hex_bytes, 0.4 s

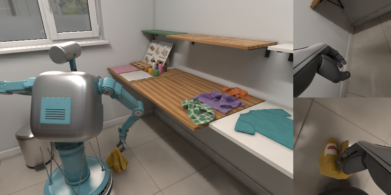R -289 1097 1290, -73 66 -19, 66 75 5, 0, tips 24 53 118, 23 59 124, 5 37 98. L -734 753 1465, 6 100 1, -42 3 -91, 23, tips 15 -28 124, 21 -67 126, 4 -66 125. Base. Camera 1328, -1 41 91, 100 2 0

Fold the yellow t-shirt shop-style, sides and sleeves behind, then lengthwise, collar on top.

8087F87F87FC7F07FDFFF800800800800800800800800800800800800800800800C20800800800800800800800800800800800800
